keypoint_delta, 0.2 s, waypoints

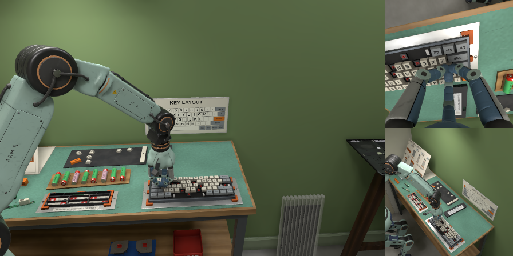R -99 666 762, 0 100 0, -81 0 59, 0, tips 0 -8 148, 7 4 147, -7 4 148. Base. Camera 716, 0 50 86, 100 -1 0

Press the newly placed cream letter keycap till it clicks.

R501515500498500500498500500t500507496i491496495m509495495 B500500500
